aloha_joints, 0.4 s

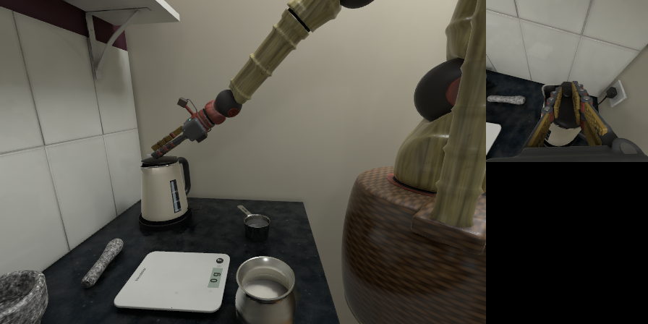R joints -25 -9 84 58 114 21 36, 665 395 251, 57 62 -53, 81 -55 22, 23. Torso joints 394. Camera -79 620 400, 77 -59 -25, -61 -79 -1
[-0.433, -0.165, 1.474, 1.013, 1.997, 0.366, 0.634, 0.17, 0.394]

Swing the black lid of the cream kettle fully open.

[-0.347, -0.134, 1.484, 1.012, 2.041, 0.612, 0.715, 0.15, 0.394]
